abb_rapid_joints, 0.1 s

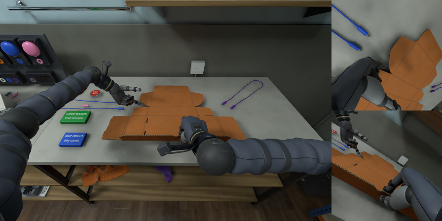R joints 70 28 -87 135 17 -92 91, 439 11 133, 28 19 -94, 94 17 31, 0, tips 16 35 124, 21 47 124, 5 48 124, -13 48 122, -28 49 109. L joints 67 45 -68 58 114 -71 89, 654 246 97, 7 -98 -20, -18 -21 96, 69, tips 15 10 124, 15 -104 124, 6 -44 74, -10 -40 66, -21 -39 60. Torso joints 630. Base. Head 10 45. Camera 130 15 563, 69 12 -71, 18 -98 0
T_ROB_R: MoveAbsJ [69.8,27.8,-87.1,134.6,17.0,-92.0,91.3], vmax, fine, tool0;
T_ROB_R: g_MoveTo 0.0;
T_ROB_R: Set_thumb [15.9,34.6,124.3];
T_ROB_R: Set_index [20.6,46.9,124.4];
T_ROB_R: Set_middle [5.3,47.6,123.6];
T_ROB_R: Set_ring [-12.6,47.7,121.8];
T_ROB_R: Set_little [-27.6,49.0,109.2];
T_ROB_L: MoveAbsJ [67.3,45.4,-68.2,57.6,114.5,-70.9,88.9], vmax, fine, tool0;
T_ROB_L: g_MoveTo 69.0;
T_ROB_L: Set_thumb [15.0,10.3,123.5];
T_ROB_L: Set_index [15.0,-103.8,124.3];
T_ROB_L: Set_middle [6.1,-43.6,74.0];
T_ROB_L: Set_ring [-9.8,-40.4,66.0];
T_ROB_L: Set_little [-21.0,-39.2,59.6];
Set_torso [629.7];
Set_base [0.0,0.0,0.0];
Set_head [10.2,45.2];

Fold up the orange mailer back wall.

T_ROB_R: MoveAbsJ [69.8,27.7,-87.1,134.6,17.0,-92.2,91.4], vmax, fine, tool0;
T_ROB_R: Set_thumb [17.6,55.5,116.4];
T_ROB_R: Set_index [19.3,36.7,119.8];
T_ROB_R: Set_middle [5.1,41.7,120.6];
T_ROB_R: Set_ring [-11.6,45.0,120.4];
T_ROB_R: Set_little [-27.5,48.9,109.2];
T_ROB_L: MoveAbsJ [65.7,45.1,-68.2,58.8,114.0,-69.1,89.2], vmax, fine, tool0;
T_ROB_L: g_MoveTo 68.8;
T_ROB_L: Set_thumb [15.3,10.0,123.7];
T_ROB_L: Set_index [15.0,-103.8,124.7];
T_ROB_L: Set_middle [6.1,-43.6,74.1];
T_ROB_L: Set_ring [-9.9,-40.3,65.1];
T_ROB_L: Set_little [-20.7,-39.3,59.8];
